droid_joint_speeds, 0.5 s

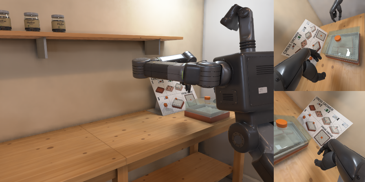R joints 80 67 -71 85 110 -55 -30, 559 -337 832, -2 18 -98, 76 64 10, 8, tips 15 30 124, 15 63 125, 6 44 74, -10 40 66, -21 39 60. L joints 103 37 -83 126 66 -77 61, 432 36 913, 0 0 -100, -85 52 0, 48, tips 15 -16 124, 24 -79 125, 6 -78 125, -10 -40 66, -22 -39 60. Torso joints 183. Base. Camera -650 854 1156, 90 -39 -18, -40 -92 -2

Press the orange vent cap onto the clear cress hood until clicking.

done
